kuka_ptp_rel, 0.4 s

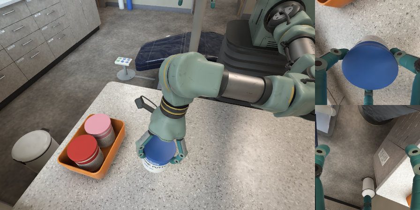R joints 125 7 -88 93 -94 115 140, 381 47 316, 0 0 -100, 0 100 0, 142, tips 0 -82 147, 71 41 147, -71 41 147. L joints 45 91 -36 81 -136 108 -124, 373 709 131, 15 21 -97, 19 -96 -18, 79, tips 0 53 146, 40 -21 147, -40 -20 147. Torso joints 338. Camera 314 908 550, 20 -64 -74, -96 -28 -1

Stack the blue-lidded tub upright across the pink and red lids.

R: PTP_REL {A1 -0.02, A2 0.17, A3 0.14, A4 0.45, A5 0.01, A6 -0.11, A7 0.39}
L: PTP_REL {A1 6.57, A2 -5.67, A3 -6.70, A4 -8.44, A5 -5.13, A6 4.22, A7 -6.36}
L: GRIP(64.4)
